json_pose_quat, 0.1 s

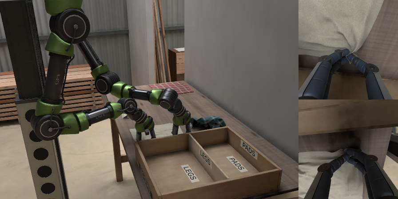R 358 -160 18, 5 0 -100, -100 0 -5, 0, tips 0 -5 145, 12 5 147, -12 3 146. L 533 -158 18, -3 0 -100, 100 2 -3, 0, tips 0 6 146, 12 -6 147, -12 -6 147. Base. Camera 96 -1283 685, 23 91 -35, 96 -26 -4
{"right": {"position": [0.358, -0.160, 0.018], "rotation": [0.017, -0.706, 0.708, -0.018], "gripper": 0.000, "thumb": [0.000, -0.005, 0.145], "index": [0.012, 0.005, 0.147], "middle": [-0.012, 0.003, 0.146]}, "left": {"position": [0.533, -0.158, 0.018], "rotation": [0.012, -0.700, -0.714, 0.012], "gripper": 0.000, "thumb": [0.000, 0.006, 0.146], "index": [0.012, -0.006, 0.147], "middle": [-0.012, -0.006, 0.147]}, "base": [0.000, 0.000, 0.000]}

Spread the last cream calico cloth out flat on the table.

{"right": {"position": [0.357, -0.160, 0.015], "thumb": [0.000, 0.002, 0.142], "index": [0.012, -0.002, 0.144], "middle": [-0.012, 0.000, 0.144]}, "left": {"position": [0.533, -0.158, 0.015], "rotation": [0.013, -0.700, -0.714, 0.013], "thumb": [0.000, -0.003, 0.142], "index": [0.012, 0.001, 0.145], "middle": [-0.012, 0.001, 0.145]}}
